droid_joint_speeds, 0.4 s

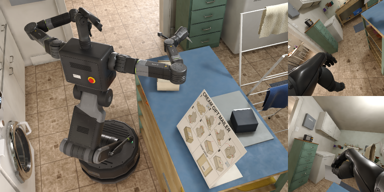R joints 52 91 -56 121 -5 -45 118, 526 -446 225, 80 2 -60, 54 -45 71, 0, tips 15 40 124, 24 52 126, 6 52 124, -10 43 56, -22 42 51. L joints 82 67 -69 125 75 -63 30, 439 198 151, 5 -9 -99, -86 50 -9, 70, tips 15 -4 124, 21 -89 125, 4 -90 125, -12 -90 121, -27 -90 108. Torso joints 276. Base. Camera -1140 -841 1412, 63 27 -73, 35 -93 -4

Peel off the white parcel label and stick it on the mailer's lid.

[0.00, -0.30, 0.07, 0.08, -0.11, 0.49, -0.23, 1.00, 0.000, 0.000, 0.000, 0.000, 0.000, 0.000, 0.001, 0.003, -0.001, 0.000, 0.000, 0.000, 0.000, 0.000, 0.000, 0.00, 0.00, 0.00, 0.00, 0.00, 0.00, 0.00, 0.27, 0.000, 0.000, 0.000, 0.000, 0.000, 0.000, 0.000, 0.000, 0.000, 0.000, 0.000, 0.000, 0.000, 0.000, 0.000, 0.000, 0.000, 0.000, 0.000]
